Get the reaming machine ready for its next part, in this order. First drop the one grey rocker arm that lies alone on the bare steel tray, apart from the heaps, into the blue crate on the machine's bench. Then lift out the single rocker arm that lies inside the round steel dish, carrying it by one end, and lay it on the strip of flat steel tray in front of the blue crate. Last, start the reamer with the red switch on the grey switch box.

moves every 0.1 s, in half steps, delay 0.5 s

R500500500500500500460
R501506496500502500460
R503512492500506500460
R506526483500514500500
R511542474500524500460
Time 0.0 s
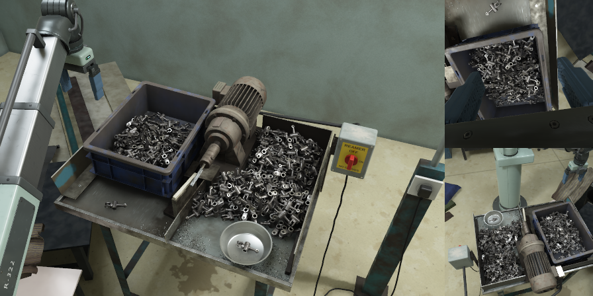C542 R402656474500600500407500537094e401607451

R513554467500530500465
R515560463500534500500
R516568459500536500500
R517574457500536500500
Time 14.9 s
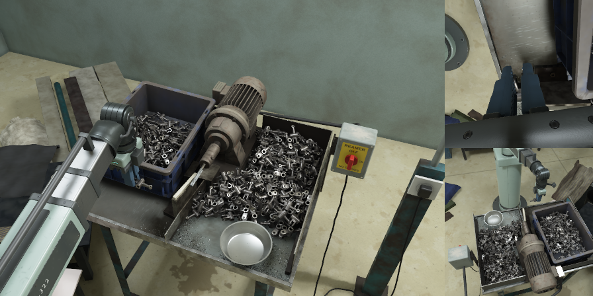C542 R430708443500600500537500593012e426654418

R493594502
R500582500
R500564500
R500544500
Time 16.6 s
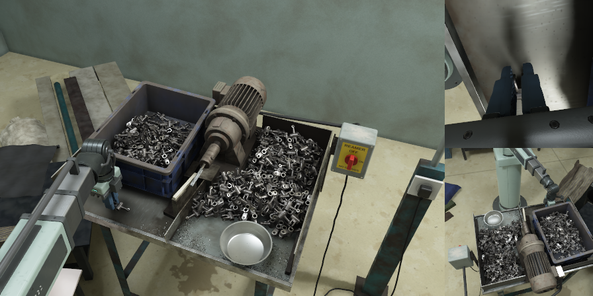C542 R410744450500600500537500593017e407684426

R500486500
R500470500
R500444500
R500418500502500501500
R499406502509500505500
R499402504517500512500
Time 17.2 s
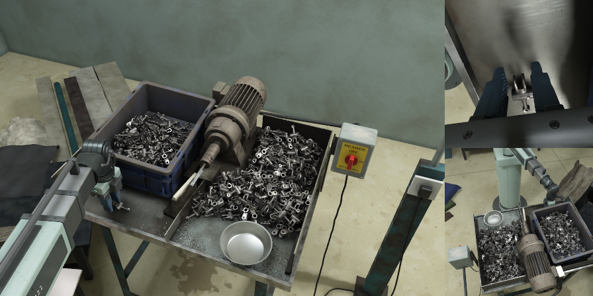C542 R410745450500600500537500593031e407685426

R500398506524500517500
R506404506530502518500
R530420499532506519500
R557436494529510520500
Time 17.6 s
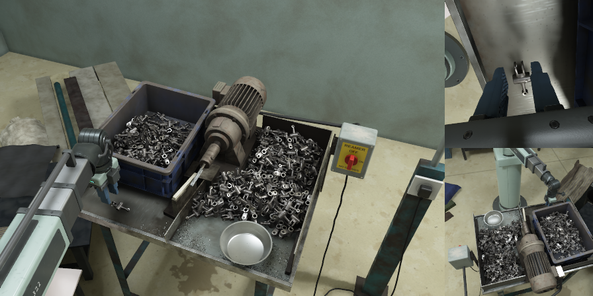C542 R410732450500600501537499593031e407674425

R577458492527514522500
R588474489524518523500
R596488486523520520500
R602494486521522518500
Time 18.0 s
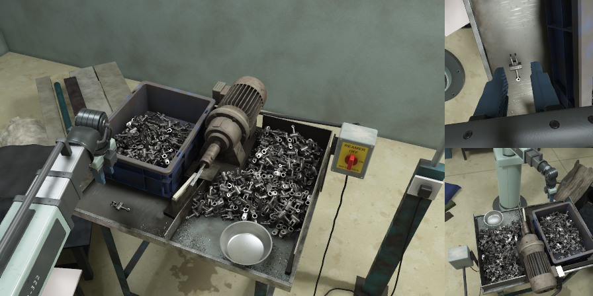C542 R410711452489598518539488591031e413657417

R604496484520522517500
R609498484520522517500
R609498484520522515500
R609498484520524515500
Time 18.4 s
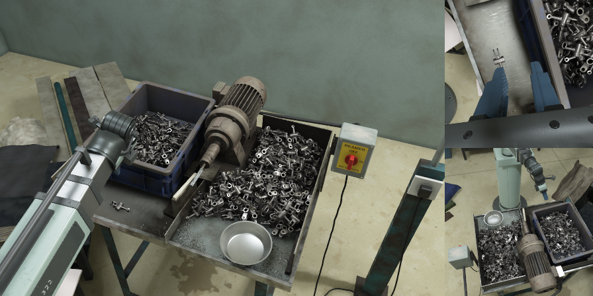C542 R426700450477589539551477583031e431653404

R607498483520524515500
R609498484521524513500
R609496484520524511500
R611496483520524511500
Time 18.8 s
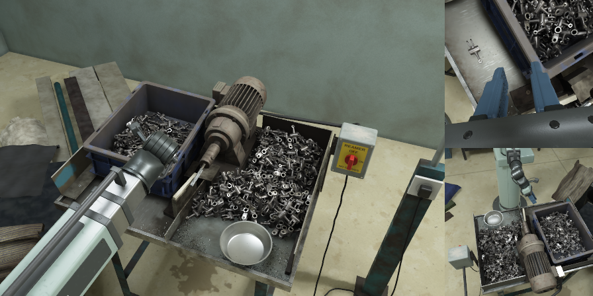C542 R449699446473578556567473570031e452657392

R609498484520524511500
R611496483521524511500
R609496482520522509500
R609498482520524509500
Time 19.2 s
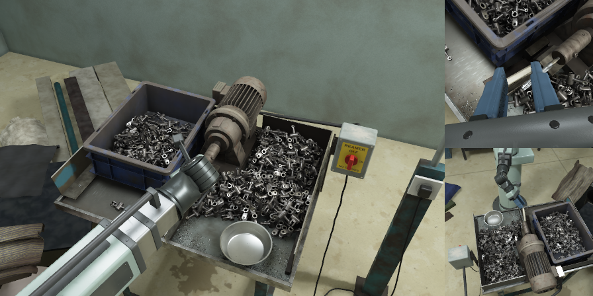C542 R472699442476565572581472552031e470663382

R614498481522524510500
R609496482520524509500
R612496481520524509500
R612498481521524507500
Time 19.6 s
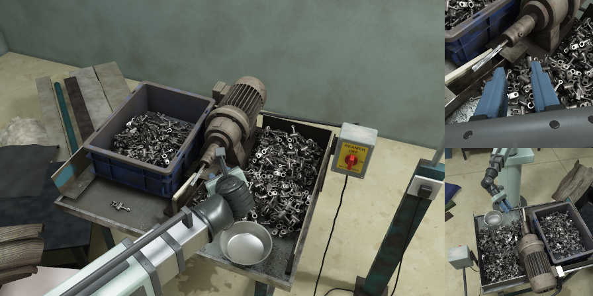C542 R497698438485551585591473532031e487669373

R612496481519524506500
R612496481519522506500
R615500486521524507500
R614502494522524510500
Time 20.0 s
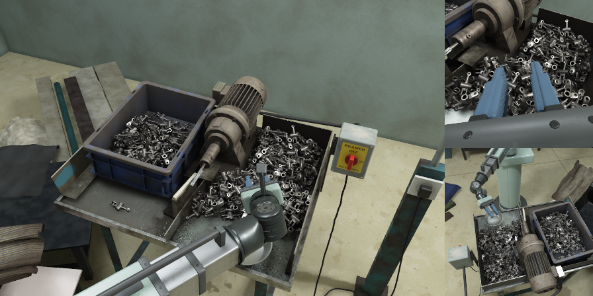C542 R522697434498536593597477511031e503676366

R610504505522522510500
R607510519522522510500
R593516538520518511500
R568520548514510509500
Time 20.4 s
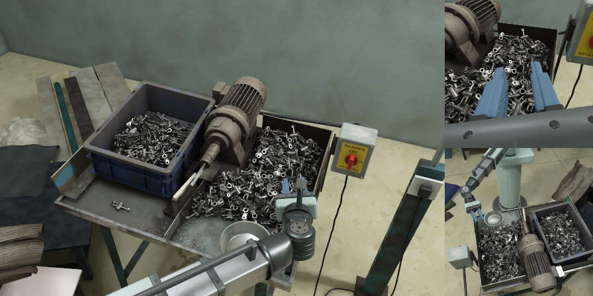C542 R547696430512521597598482491031e518682362

R540518543509506505500
R521510532505504504500
R506504515
hold
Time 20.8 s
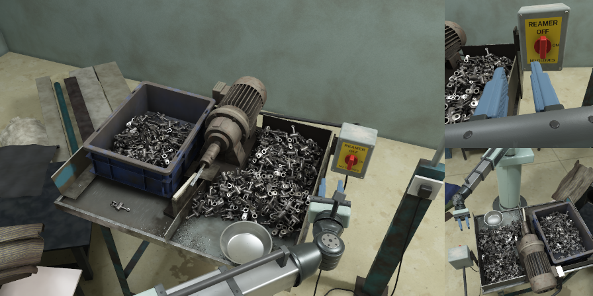C542 R571698431528506596596492472031e533691364

hold
R501500509500502500500
R506500519500504500500
R512502534500506500500
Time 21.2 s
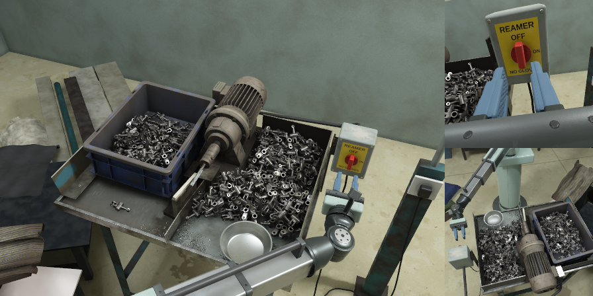C542 R582701440533501594594500467031e541697373

R516502546500506500500
R518502548
R516500541
R512500534
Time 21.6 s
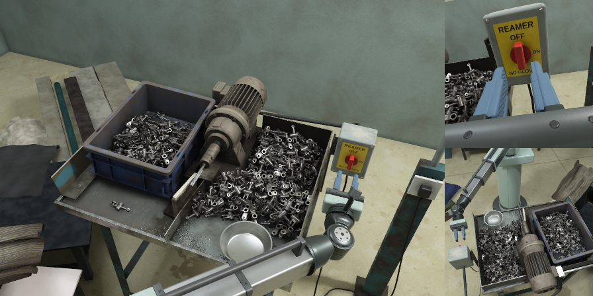C542 R582701441534500594594500466031e541697374

R509500524
R505500510
hold
R500500500500500500469
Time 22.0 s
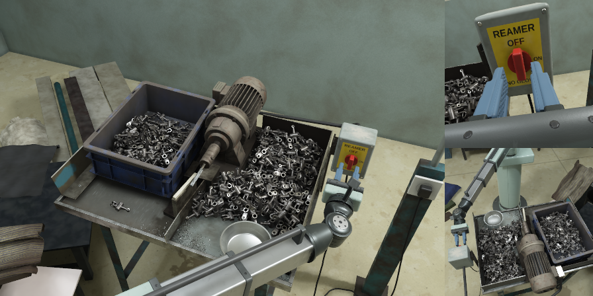C542 R586702449537501593593500463031e543698383

hold
hold
hold
hold
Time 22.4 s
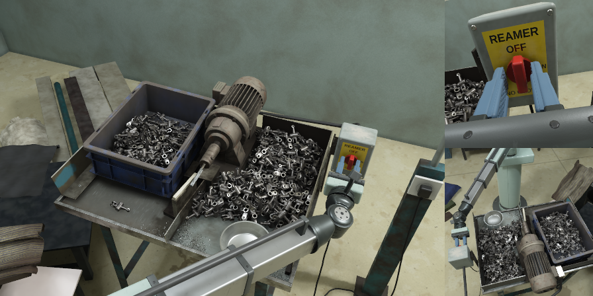C542 R587702455537500593593500463031e545698388

hold
hold
hold
hold
hold
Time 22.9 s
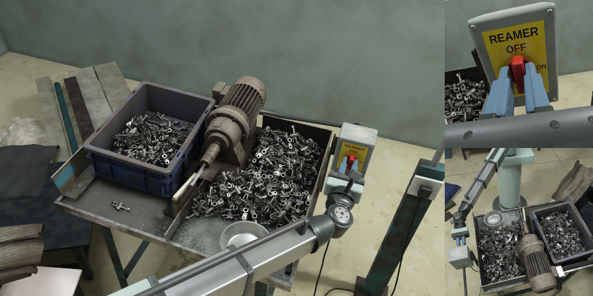C542 R588702455538500593593500462015e545698388

R496500501511500525500
R496500501522500554500
R496500501531500576500
R496500501536500588500
R497500501538500593500
R497500501541500598500
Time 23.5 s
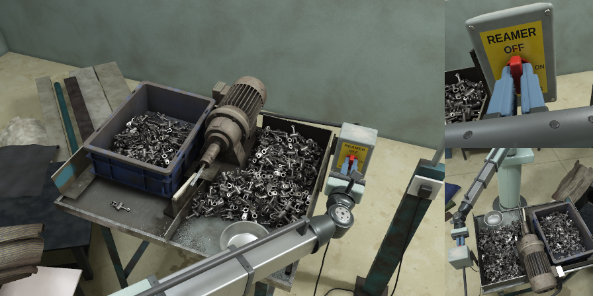C542 R588702455538500593593502462012e545698388

R497500501539502598500
R497500501537502591500
R497500501530502573500
R497500501522502554500
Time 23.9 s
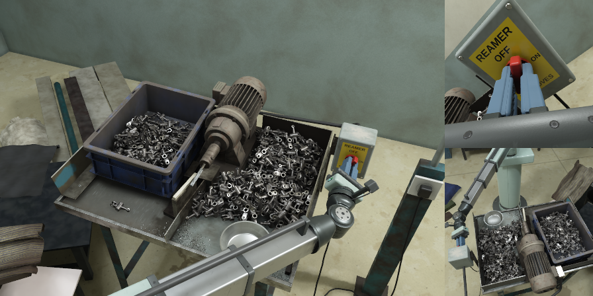C542 R588702455537500593574560470012e546698388

R497500501511502529500
hold
hold
R500500500500500500500
